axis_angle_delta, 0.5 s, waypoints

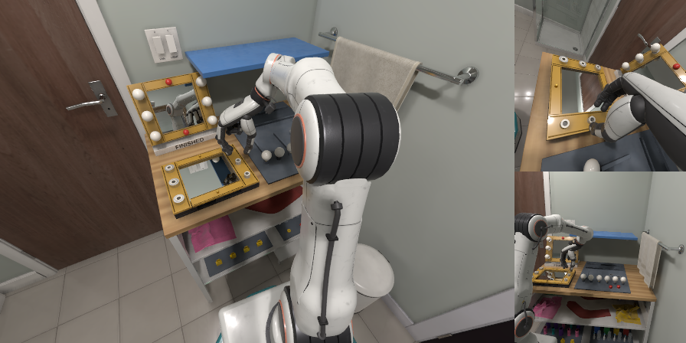R 596 -4 110, -6 0 -100, 44 90 -2, 40, tips 21 36 177, 34 97 178, 9 97 178, -14 57 93, -31 56 85. Base. Head -20 45. Camera 18 129 584, 67 -24 -71, -34 -94 0

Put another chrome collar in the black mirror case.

position: 5.8 -18.5 -1.2; rotation: -0.73 -0.57 -0.37 1.3; gripper: 3.9; thumb: 0.0 -0.1 0.0; ring: 0.0 0.0 -0.1; little: 0.1 0.0 -0.1
base: 0.0 0.0 0.0
head: 0.1 0.0
